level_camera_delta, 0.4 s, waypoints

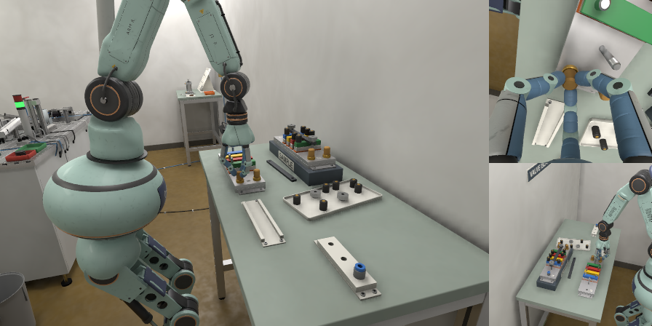R -29 330 807, 0 100 0, 100 0 8, 14, tips 0 -16 146, 13 7 146, -12 7 146. Base. Camera 390, -2 35 94, 100 4 0

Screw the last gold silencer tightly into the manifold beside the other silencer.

R500499501500590500486t500516492i480489487m521487486 B500500500
